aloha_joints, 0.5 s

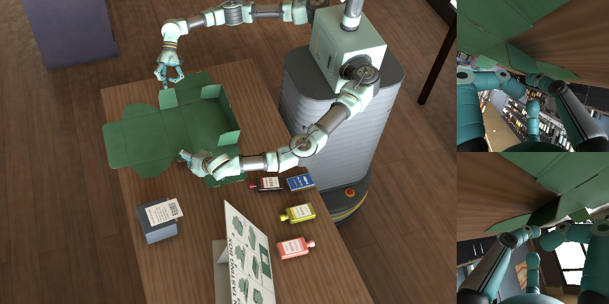R joints 75 33 -68 48 -87 74 60, 712 -200 58, 33 69 -65, -31 73 61, 12, tips 0 5 144, 16 10 108, -16 9 108. L joints 78 35 -78 47 -76 71 58, 712 214 60, 33 -69 -65, 30 72 -62, 12, tips 0 -4 144, 17 -10 108, -16 -10 108. Torso joints 247. Base. Camera 906 1322 1586, -18 -58 -80, -96 29 1
[1.365, 0.607, -1.357, 0.812, -1.326, 1.247, 1.005, 0.09, 0.000, -0.004, 0.144, 0.017, -0.010, 0.108, -0.016, -0.010, 0.108, 1.305, 0.578, -1.192, 0.836, -1.511, 1.296, 1.055, 0.09, 0.000, 0.005, 0.144, 0.016, 0.010, 0.108, -0.016, 0.009, 0.108, 0.247, 0.000, 0.000, 0.000]

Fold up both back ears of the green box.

[1.389, 0.595, -1.368, 0.893, -1.349, 1.208, 1.117, 0.07, 0.000, -0.001, 0.146, 0.016, -0.009, 0.108, -0.016, -0.009, 0.109, 1.326, 0.563, -1.202, 0.913, -1.535, 1.266, 1.165, 0.07, 0.000, 0.000, 0.147, 0.016, 0.010, 0.108, -0.017, 0.009, 0.108, 0.247, 0.000, 0.000, 0.000]
